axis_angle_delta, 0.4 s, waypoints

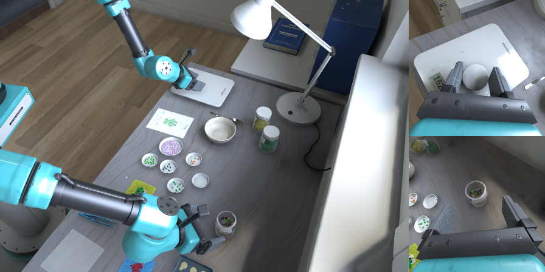R 885 -205 838, 65 50 -57, 61 -79 1, 93. L 757 408 785, 63 45 -63, 58 -82 0, 53. Camera 921 -551 1615, -9 63 -77, 99 15 1

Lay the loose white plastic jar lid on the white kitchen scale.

right position: 0.3 0.2 -0.4; rotation: -0.42 0.60 0.68 0.1; gripper: 8.0
left position: -0.1 -0.1 -0.5; rotation: -0.22 0.98 -0.02 0.6; gripper: 7.5
